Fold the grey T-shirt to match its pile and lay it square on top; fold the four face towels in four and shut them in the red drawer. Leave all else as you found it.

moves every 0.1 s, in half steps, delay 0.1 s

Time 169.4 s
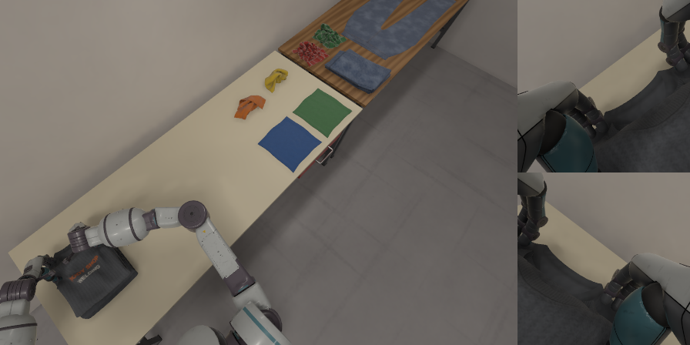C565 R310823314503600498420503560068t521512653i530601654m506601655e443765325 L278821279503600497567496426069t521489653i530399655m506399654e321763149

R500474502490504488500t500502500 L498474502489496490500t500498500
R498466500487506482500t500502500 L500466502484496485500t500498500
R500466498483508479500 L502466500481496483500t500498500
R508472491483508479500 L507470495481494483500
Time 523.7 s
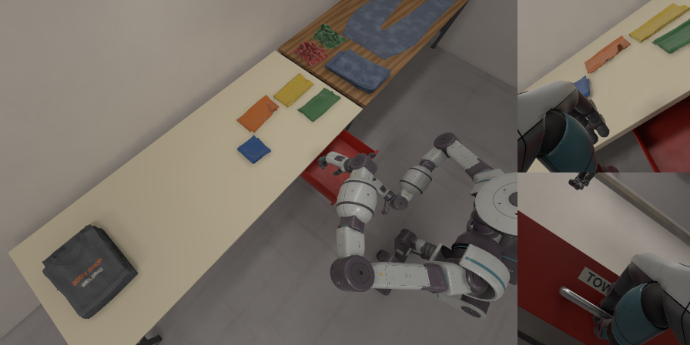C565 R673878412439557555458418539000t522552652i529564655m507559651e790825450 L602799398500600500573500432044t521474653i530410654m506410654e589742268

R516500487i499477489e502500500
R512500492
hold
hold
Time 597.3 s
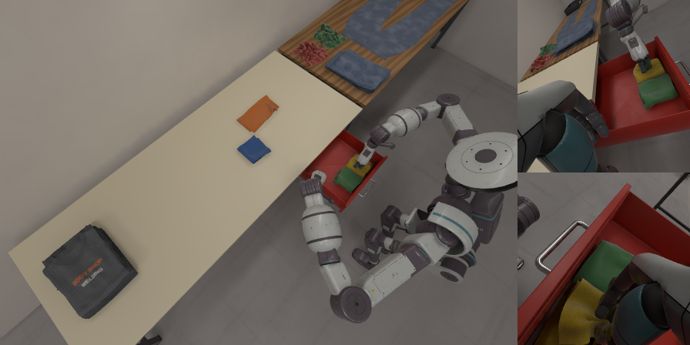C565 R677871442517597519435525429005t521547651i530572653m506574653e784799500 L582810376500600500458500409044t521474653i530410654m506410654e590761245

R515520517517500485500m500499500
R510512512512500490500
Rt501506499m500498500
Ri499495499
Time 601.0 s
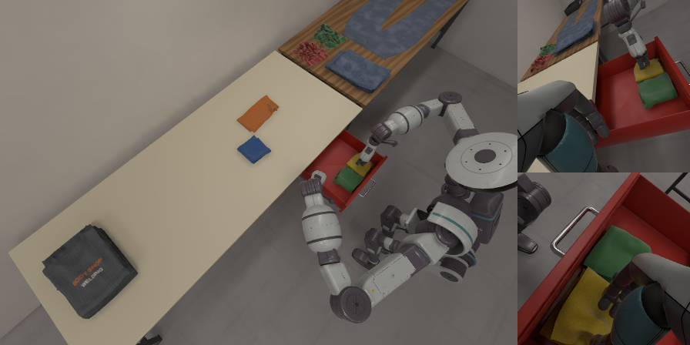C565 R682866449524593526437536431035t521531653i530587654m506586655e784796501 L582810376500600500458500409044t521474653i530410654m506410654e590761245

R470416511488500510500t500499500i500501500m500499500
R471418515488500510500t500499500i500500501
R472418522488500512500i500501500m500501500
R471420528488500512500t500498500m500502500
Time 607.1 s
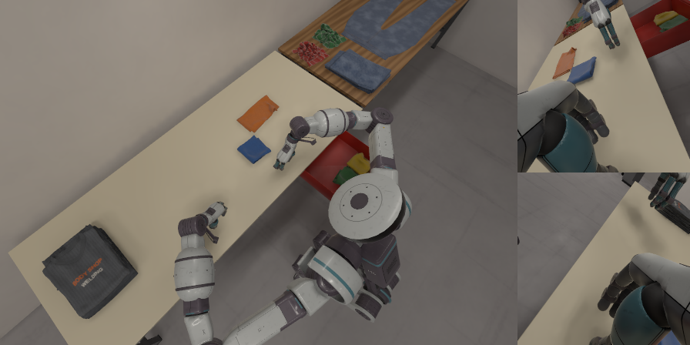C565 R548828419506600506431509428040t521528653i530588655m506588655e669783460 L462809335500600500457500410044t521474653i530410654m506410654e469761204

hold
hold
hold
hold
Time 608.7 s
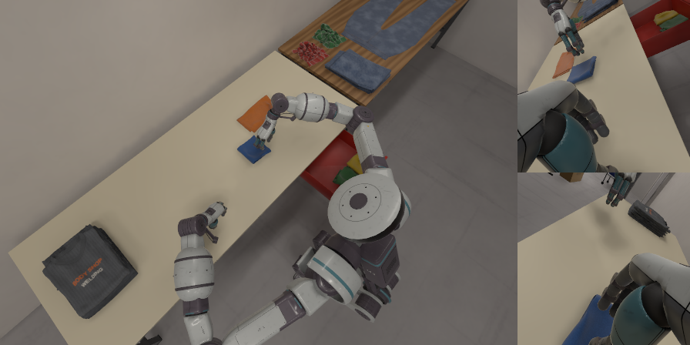C565 R518818447499600498432498427041t521527653i530589655m506589655e643784463 L461810335500600500457500410044t521474653i530410654m506410654e469761204

R426496553500500502500e422496495
R452498533
R482500513
hold
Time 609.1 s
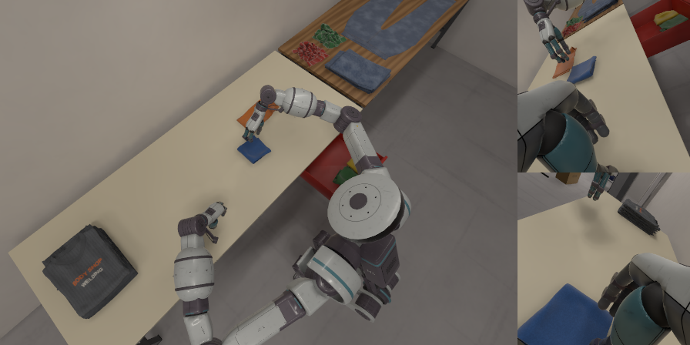C565 R504817457499600496432496426043t521526653i530590655m506590655e627783462 L461810335500600500457500410044t521474653i530410654m506410654e469761204

hold
hold
hold
R498502500
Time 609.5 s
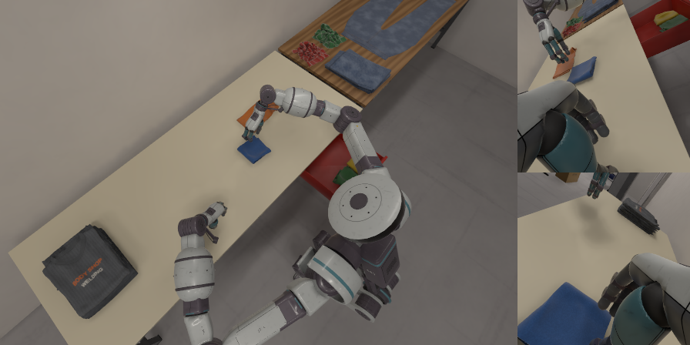C565 R504817457498600497432497426043t521526653i530590655m506590655e627783462 L462809335500600500457500410044t521474653i530410654m506410654e469761204

hold
hold
hold
R488504478502502498500
R475506455505502497500
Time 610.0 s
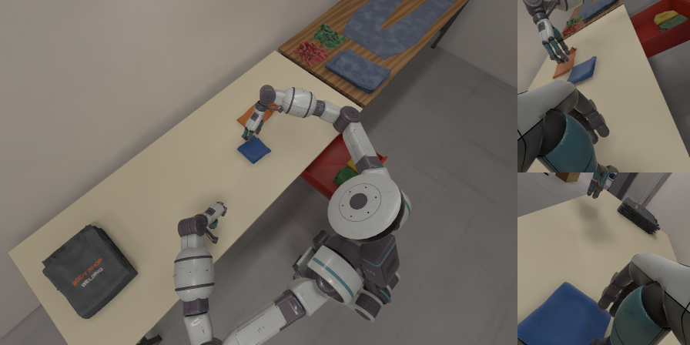C565 R504817457498600498432497427043t521526653i530590655m506590655e627783462 L461810335500600500457500410044t521474653i530410654m506410654e469761204

R467510442505502495500
R469514444505504495500
R470522446507506495500e474496496
R472530451507506493500t500501500i500499500m500499500e474496496
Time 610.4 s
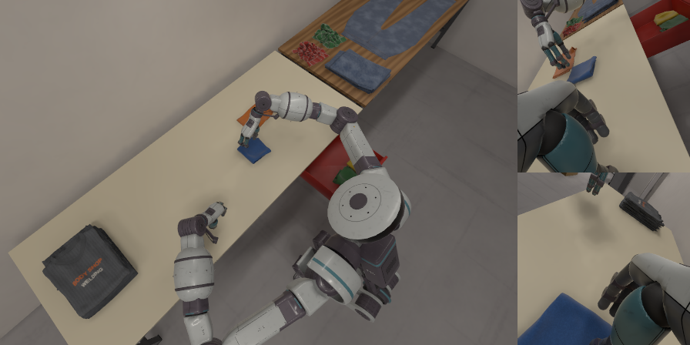C565 R498819448501600501431501428043t521526653i530590655m506590655e622784461 L461810335500600500457500410044t521474653i530410654m506410654e469761204

R476538460507506493500e477502494
R481552466508506491500e477510492
R491558482e489516494
R497560495
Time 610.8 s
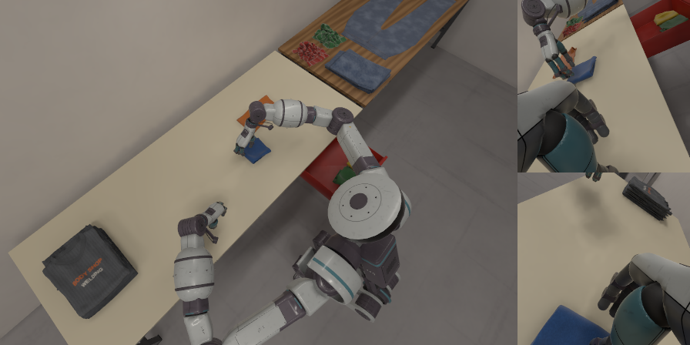C565 R494826439507600506428509431042t521527653i530589655m506589655e617784460 L461809335500600500457500410044t521474653i530410654m506410654e469761204

R500546502
R500528500
R500518500
R500518500502500500500
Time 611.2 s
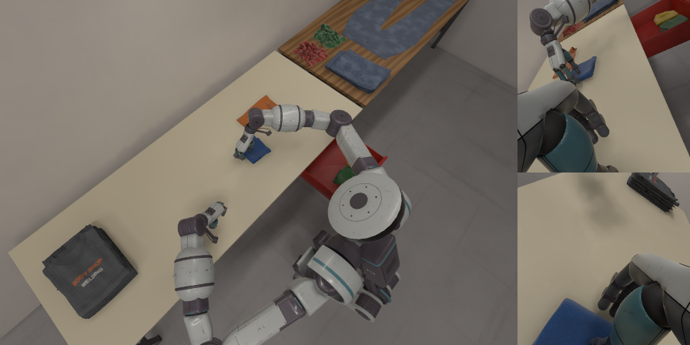C565 R493836438508599507428510432042t521527653i530589655m506589655e617788459 L461810335500600500457500410044t521474653i530410654m506410654e469761204

R500520500
R500518500
R500514500
Rt501500500
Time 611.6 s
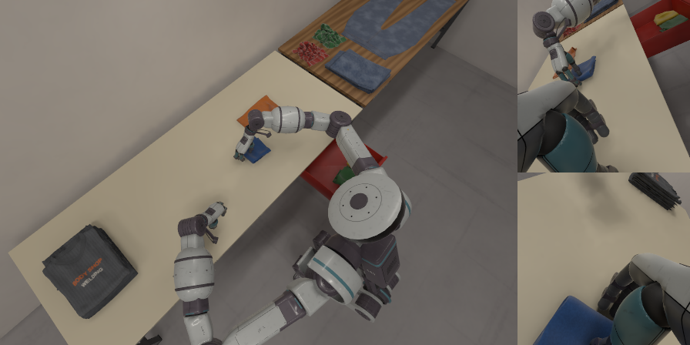C565 R493839438508599508428511432042t521526653i530589655m506589655e617789459 L461809335500600500457500410044t521474653i530410654m506410654e469761204

hold
hold
R502508502t501503500i500498500m500498500
R504506503
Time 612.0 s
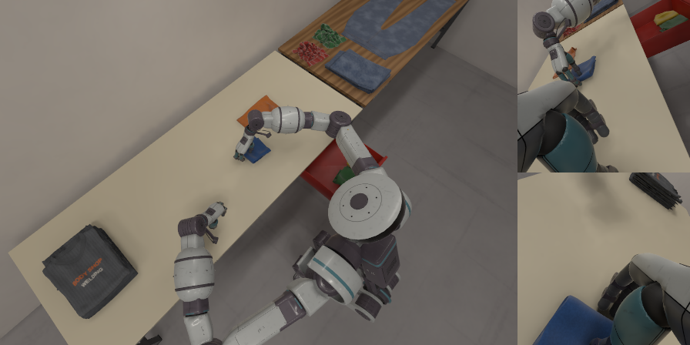C565 R493839438508599508428511432042t521526653i530589655m506589655e617789459 L462809335500600500457500410044t521474653i530410654m506410654e469761204

R505506505t500501500
Rt500503500i500496500m500496500
R505508505t500503501i500496500
Ri500495500m500495500
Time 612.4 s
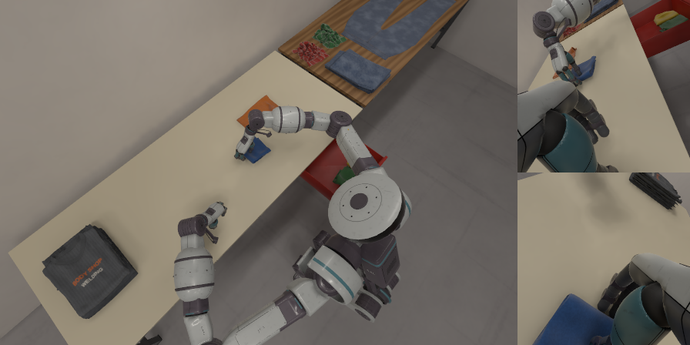C565 R494839439508599508428511432035t521529653i530585655m506585655e617789459 L462809335500600500457500410044t521474653i530410654m506410654e469761204

R505506505498500502500t500503500
R505506505t500504500i500496500m500496500
R505508505495500503500t500505500
R505506505495500503500i500496500m500496500
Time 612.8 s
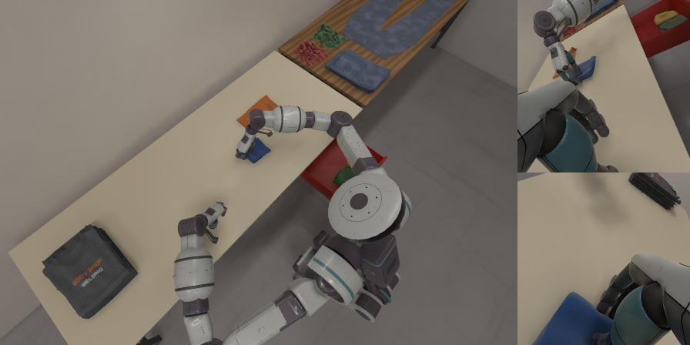C565 R495839440507599508428511432026t521534653i530581655m506581655e618789459 L462809335500600500457500410044t521474653i530410654m506410654e469761204

R505506507495500505500t501505500
R505506507493500505500t501503499i500497499m500498499
R507508507t501508498i500494498m500497498
R507508505t501511497i500492498m500495498
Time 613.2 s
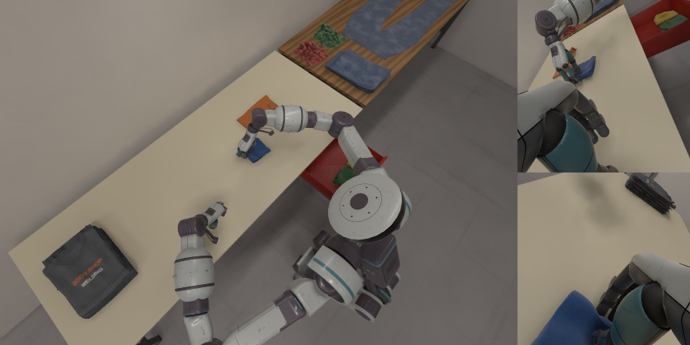C565 R496838440504600504427506432019t521537653i530577654m506577654e621791459 L462809335500600500457500410044t521474653i530410654m506410654e469761204

Rm500496499
hold
R500508500t501507498i500497499
hold
Rm500498500
Ri500497499
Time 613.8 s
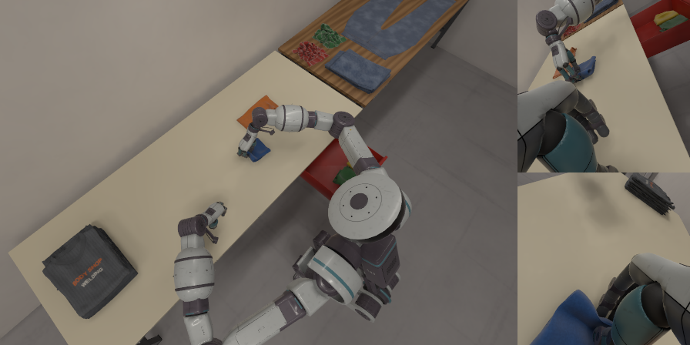C565 R496838441504600504427506432010t521542652i530572653m506573653e622791459 L462809335500600500457500410044t521474653i530410654m506410654e469761204

R500506500t501507499
R500500500e504492503
R502492502i500496499
R502484502t501508498m500498500
R502480502t501508498i500495499
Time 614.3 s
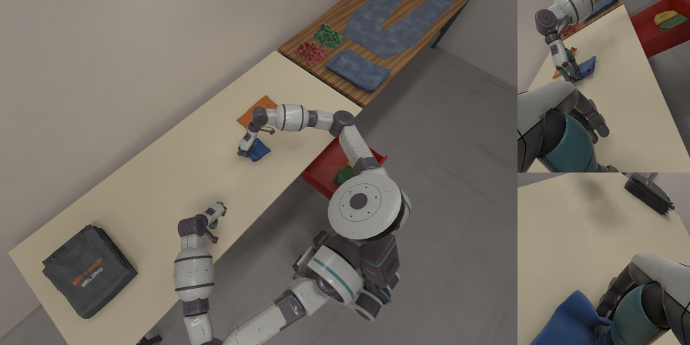C565 R496837441504600504427506432009t521543652i530572653m506573653e622790460 L461810335500600500457500410044t521474653i530410654m506410654e469761204

R502480500m500497499
R502480500
R502480502t501508498i499494499
R502480502
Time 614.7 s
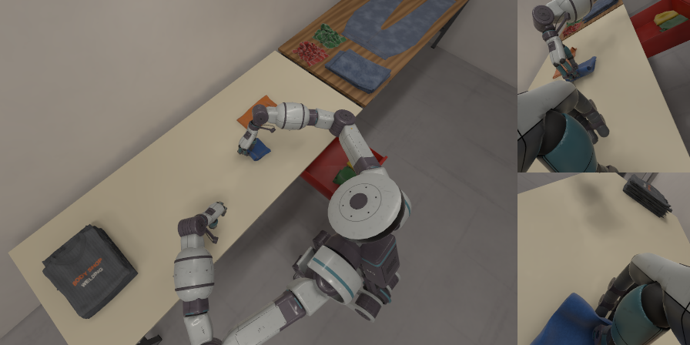C565 R497833441504600504427505432008t521543652i530572654m506572654e622788460 L461809335500600500457500410044t521474653i530410654m506410654e469761204

R502480502m500497499
R500478500t501509497i500494498
R500478502
R502480500
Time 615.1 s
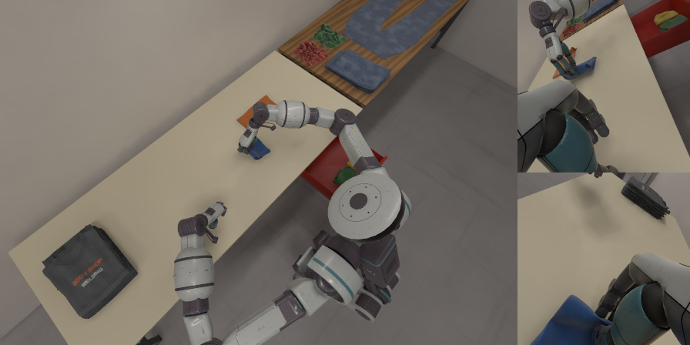C565 R497829442504600503427505432007t521543652i529571654m506572653e622787460 L461810335500600500457500410044t521474653i530410654m506410654e469761204

R502488500
hold
Rt501510498
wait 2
Rt501510497m500496499
R500492502i500493498
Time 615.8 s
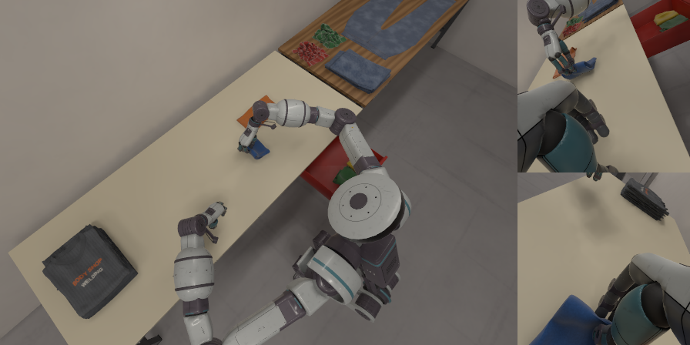C565 R497827442504600504427505432007t521544653i530571654m506572654e622786460 L461810335500600500457500410044t521474653i530410654m506410654e469761204

R503468509502498498500
R508442513505498497500e495462505
R514428514505498495500e497452506
R520428515505500493500
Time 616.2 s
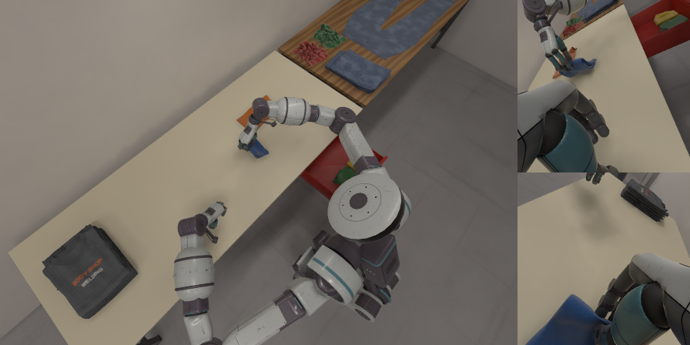C565 R498821444505600505428507431007t521543653i530571654m505571654e621782461 L461810335500600500457500410044t521474653i530410654m506410654e469761204

R527434519507498493500t501511497
R535442520507498493500
R548450518508498491500
R557456512508498491500i500493498
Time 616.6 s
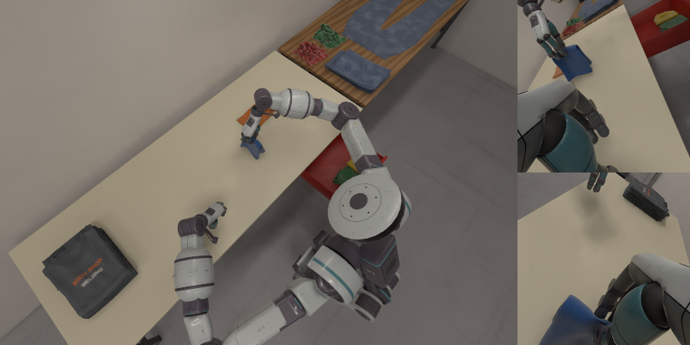C565 R503808447509599510429513431007t521543653i530571654m505571654e623775462 L461810335500600500457500410044t521474653i530410654m506410654e469761204

R564464507507496493500e543474507
R568472503505496493500e550476506
R570478504505498493500m501496499
R571482502505498493500
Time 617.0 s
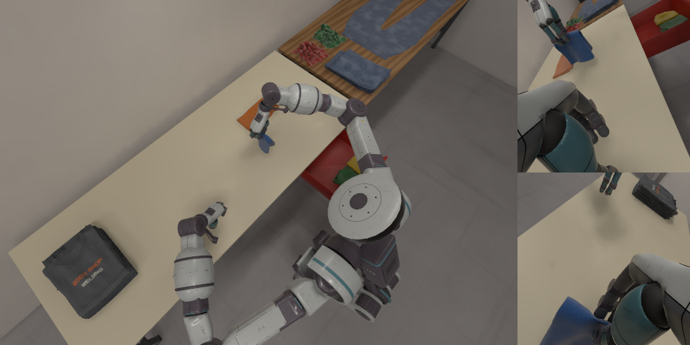C565 R516800449514598515431520430007t522543653i530570654m505571654e631769463 L461810335500600500457500410044t521474653i530410654m506410654e469761204

R572488504505498493500
R572492504505498493500i499493498
R574498506505500495500
R574500508505500495500
